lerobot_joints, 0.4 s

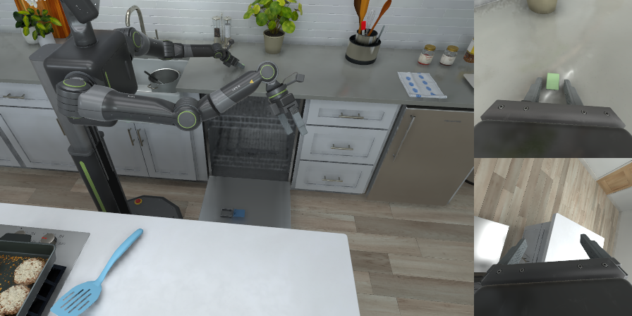R joints 78 4 45 -19 -94 160, 799 -188 1206, 50 -40 -77, 30 -75 59, 110. L joints 9 59 58 37 -35 -151, 515 778 930, 57 51 -65, 67 -75 1, 44. Torso joints 796. Camera 704 -1015 1853, -9 72 -69, 99 11 -1
{"right_j1.pos": 77.8, "right_j2.pos": 3.6, "right_j3.pos": 44.9, "right_j4.pos": -18.7, "right_j5.pos": -93.7, "right_j6.pos": 159.9, "right_grip.pos": 100, "left_j1.pos": 8.9, "left_j2.pos": 58.8, "left_j3.pos": 57.6, "left_j4.pos": 37.1, "left_j5.pos": -34.7, "left_j6.pos": -150.8, "left_grip.pos": 40, "t1.pos": 796.0}

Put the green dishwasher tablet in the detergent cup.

{"right_j1.pos": 77.8, "right_j2.pos": 3.6, "right_j3.pos": 44.9, "right_j4.pos": -18.7, "right_j5.pos": -93.6, "right_j6.pos": 160.0, "right_grip.pos": 100, "left_j1.pos": 8.9, "left_j2.pos": 58.8, "left_j3.pos": 57.6, "left_j4.pos": 37.0, "left_j5.pos": -34.6, "left_j6.pos": -150.8, "left_grip.pos": 36, "t1.pos": 796.0}
